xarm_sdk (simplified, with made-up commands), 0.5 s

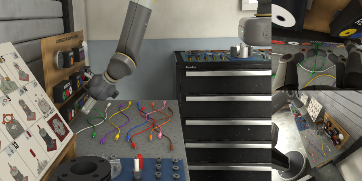R 736 64 65, 69 -22 -69, 3 -94 34, 2, tips 0 -15 159, 30 95 176, 0 11 161, -30 94 176. Base. Camera 275 1131 411, 22 -94 -24, -97 -22 -3
arm.set_servo_cartesian([736.3, 63.8, 64.7, 154.0, -39.5, 19.4])
arm.set_gripper_position(14)
arm.move_thumb(0.0, -14.7, 158.9)
arm.move_index(30.3, 95.1, 175.7)
arm.move_middle(0.0, 11.1, 160.9)
arm.move_ring(-30.3, 94.1, 175.9)
base.move(0.0, 0.0, 0.0)

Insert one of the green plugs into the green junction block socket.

arm.set_servo_cartesian([742.2, 63.1, 65.7, 153.9, -39.7, 19.5])
arm.set_gripper_position(3)
arm.move_thumb(0.0, 8.8, 141.3)
arm.move_index(30.3, 95.2, 175.6)
arm.move_middle(0.0, -25.0, 129.9)
arm.move_ring(-30.3, 94.7, 175.6)
base.move(-0.2, 0.0, 0.0)
